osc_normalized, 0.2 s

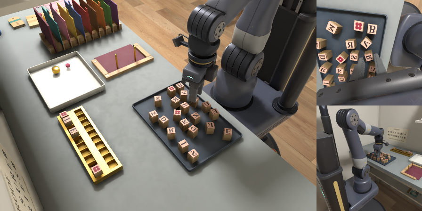R 304 44 851, 0 0 -100, -92 -39 0, 26. Base. Camera 706 423 1390, -39 -55 -74, -82 58 0

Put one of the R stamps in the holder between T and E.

[0.002, -0.004, -0.063, 0.000, 0.000, 0.000, 0.53, 0.000, 0.000, 0.000]
